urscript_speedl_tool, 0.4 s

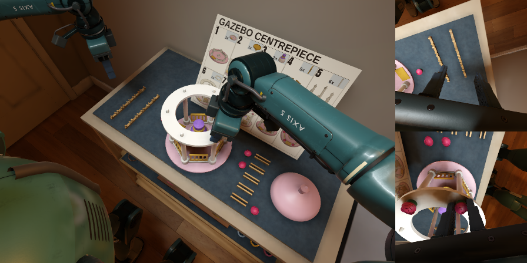R 47 454 278, -20 98 6, -27 1 -96, 22. L -270 466 517, 0 100 0, -43 0 91, 51. Base. Camera 647, 0 85 53, 100 0 0

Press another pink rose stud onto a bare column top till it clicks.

speedl(in_tool([0.004, 0.001, 0.026, 0.00, 0.00, 0.00]), a=5) # right
rq_move(227) # right
speedl(in_tool([0.000, 0.000, 0.000, 0.00, 0.00, 0.00]), a=5) # left
rq_move(138) # left
set_base([0.000, 0.000, 0.000])
